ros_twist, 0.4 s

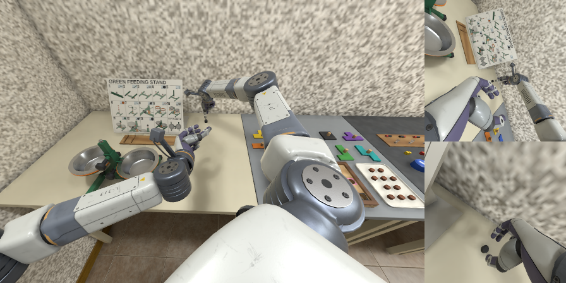R 662 -604 915, -1 5 -100, 65 -76 -5, 38, tips 15 20 124, 24 73 126, 7 73 125, -10 40 66, -21 39 59. L 396 -323 1106, 4 -100 2, -89 -3 45, 45, tips 15 -16 124, 24 -77 126, 6 -77 125, -10 -40 66, -22 -39 59. Base. Head -47 44. Camera 106 -61 1426, 49 -53 -69, -74 -68 0

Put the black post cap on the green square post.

right_twist: {linear: {x: -0.001, y: -0.005, z: -0.015}, angular: {x: -0.10, y: -0.01, z: 0.02}}
right_gripper: {position: 0.038}
right_thumb: {thumb_x: 0.000, thumb_y: 0.000, thumb_z: 0.000}
right_index: {index_x: 0.000, index_y: 0.000, index_z: 0.000}
right_middle: {middle_x: 0.000, middle_y: 0.000, middle_z: 0.000}
right_ring: {ring_x: 0.000, ring_y: 0.000, ring_z: 0.000}
right_little: {little_x: 0.000, little_y: 0.000, little_z: 0.000}
left_twist: {linear: {x: 0.000, y: 0.000, z: 0.000}, angular: {x: 0.00, y: 0.00, z: 0.00}}
left_gripper: {position: 0.045}
left_thumb: {thumb_x: 0.000, thumb_y: 0.000, thumb_z: 0.000}
left_index: {index_x: 0.000, index_y: 0.000, index_z: 0.000}
left_middle: {middle_x: 0.000, middle_y: 0.000, middle_z: 0.000}
left_ring: {ring_x: 0.000, ring_y: 0.000, ring_z: 0.000}
left_little: {little_x: 0.000, little_y: 0.000, little_z: 0.000}
cmd_vel: {linear: {x: 0.000, y: 0.000}, angular: {z: 0.000}}
head: {pan: 0.00, tilt: 0.00}
